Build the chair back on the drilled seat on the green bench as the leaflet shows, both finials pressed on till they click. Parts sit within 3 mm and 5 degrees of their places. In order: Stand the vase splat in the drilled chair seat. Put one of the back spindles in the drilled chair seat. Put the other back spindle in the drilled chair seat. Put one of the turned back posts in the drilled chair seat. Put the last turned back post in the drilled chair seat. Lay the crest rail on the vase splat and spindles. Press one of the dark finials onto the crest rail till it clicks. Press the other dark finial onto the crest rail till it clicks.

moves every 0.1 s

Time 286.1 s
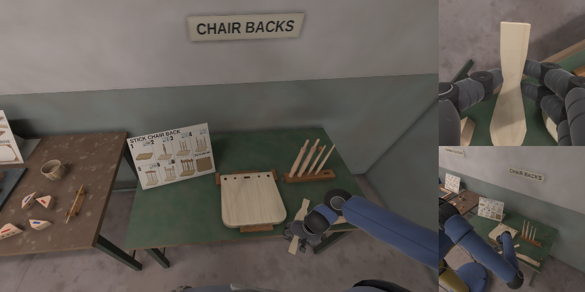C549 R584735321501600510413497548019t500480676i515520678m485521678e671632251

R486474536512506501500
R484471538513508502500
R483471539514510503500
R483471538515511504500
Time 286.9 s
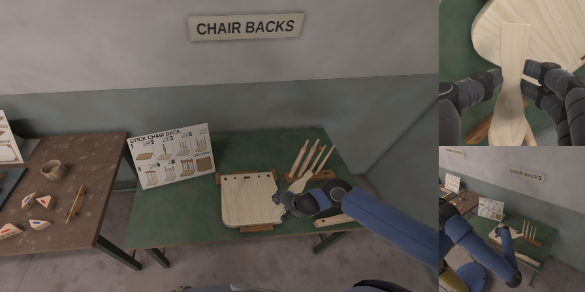C549 R572714353499589545432467565019t500480676i515520678m485521678e668637251

R486479525513512508500
R487480523513512509500
R487481520512513510500
R488481519512513510500
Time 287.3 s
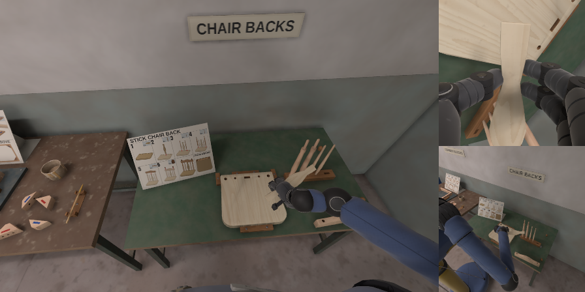C549 R566706363498581558449449569019t500480676i515520678m485521678e665641244

R488483518512512510500
R490485516511511511500
R490486514511511512500
R490487513511512512500
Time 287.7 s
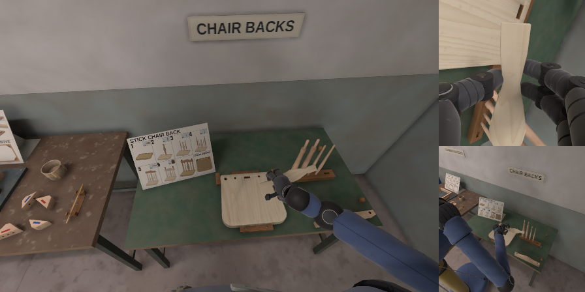C549 R562699371496572570471433568019t500480676i515520678m485521678e661646239

R490488512510512512500
R491488511509511512500e482518489
R491489510509511513500e481518489
R491491509509511514500
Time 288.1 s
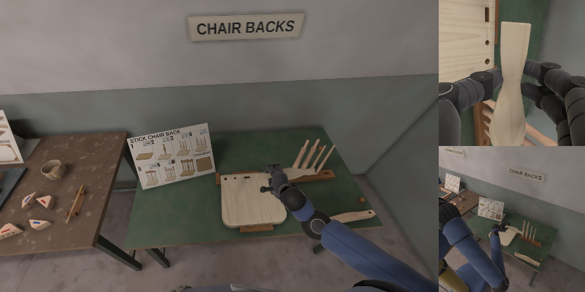C549 R558694377495562578496422562019t500480676i515520678m485521678e653654235

R491492507509510513500
R491491506509510513500
R491492505508510514500
R491493503508509515500
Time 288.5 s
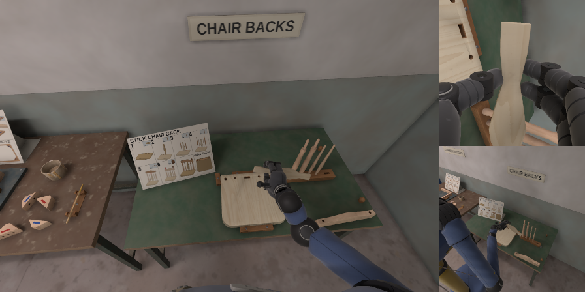C549 R555691380495553585518417553019t500480676i515520678m485521678e643663229

R491494502508508515500
R492494502507508515500
R492495501507508516500e486509488
R491495500507507516500e487508489
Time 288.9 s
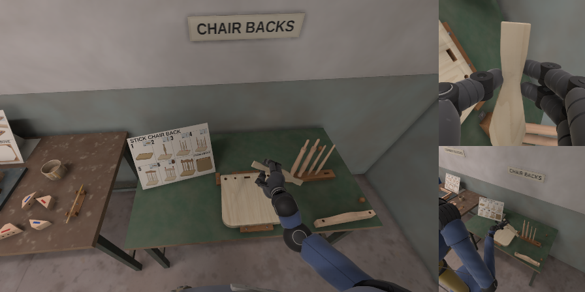C549 R552689382494542590546421540018t500480676i515520678m485521678e636668224

R491495499507507516500e487507488
R492495499506507516500e486507488
R492495499506506516500
R492496499506505516500
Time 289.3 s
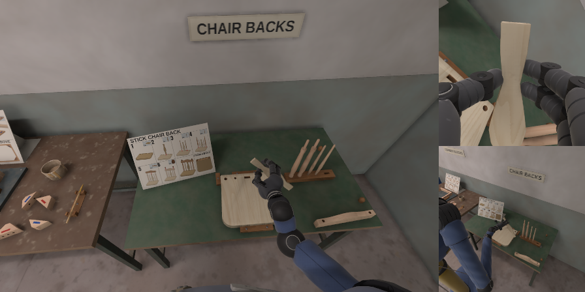C549 R548687382494533594567432528018t500480676i515520678m485521678e629671219

R492496500506505517500
R492496500506505517500
R493495500506505517500
R493495500505504517500
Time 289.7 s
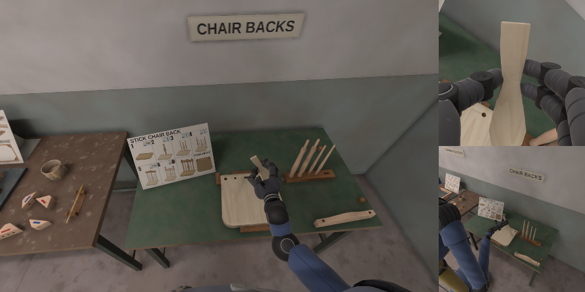C549 R546685382494523597584449518018t500480676i515520678m485521678e623674215

R493495501505503517500
R493495502506503517500e491504496
R492494502506503517500e491504497
R492494503505503517500
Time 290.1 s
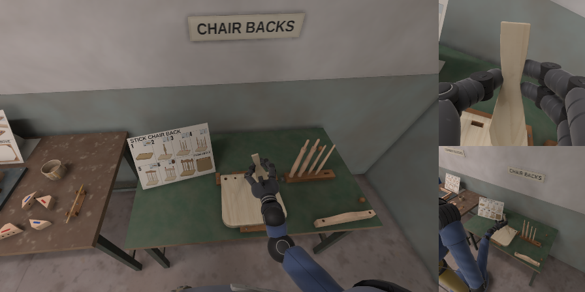C549 R543683383493515599595471511018t500480676i515520678m485521678e618677213

R493494504504502516500
R494494504504501515500
R496494503503501512500
R496495503503501509500
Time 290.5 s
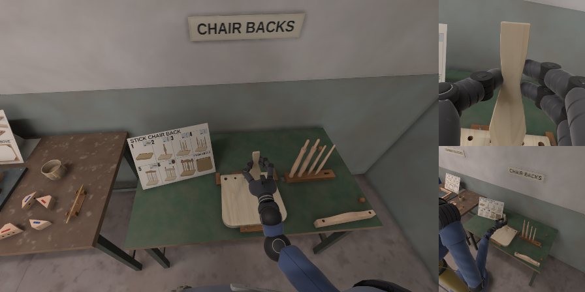C549 R541681385493508599599492508018t500480676i515520678m485521678e613679212

R497496502502500507500
R497497501502500505500
hold
hold
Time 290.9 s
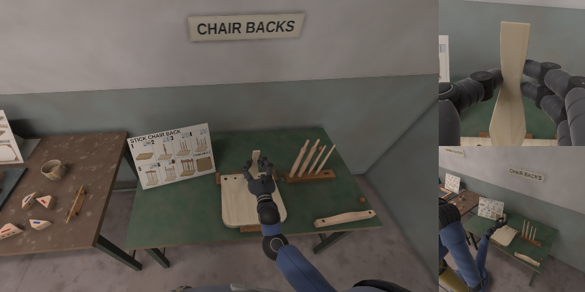C549 R540681386493505600600500507018t500480676i515520678m485521678e612679212

R499498500500500500500
hold
R499499500
R499500506
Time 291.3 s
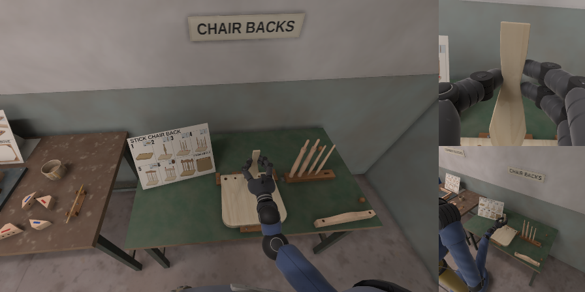C549 R540681387493505600600500507018t500480676i515520678m485521678e611680213

R498501514
R497502523
R496503526501500500500e496505524
R497503525e497504523
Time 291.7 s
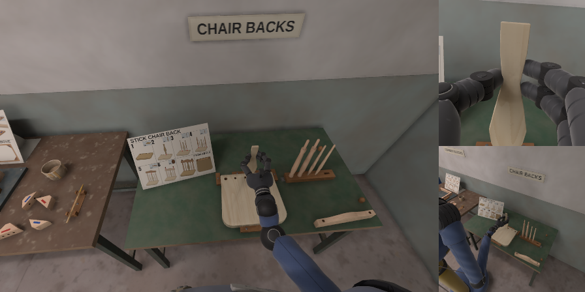C549 R539682396493504600600500507018t500480676i515520678m485521678e609682220

R497505519e496503518
R498507510e497502510
R499509502e499501503
R499508499
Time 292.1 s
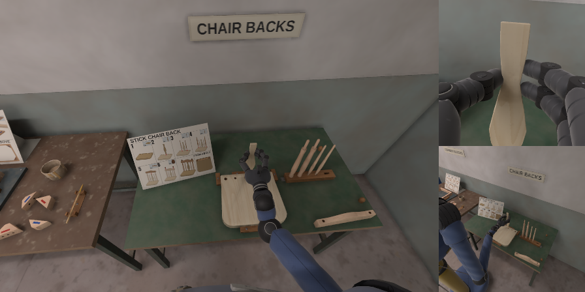C549 R539685401493504600600500507018t500480676i515520678m485521678e607683224

R499507499
R499504499
hold
hold
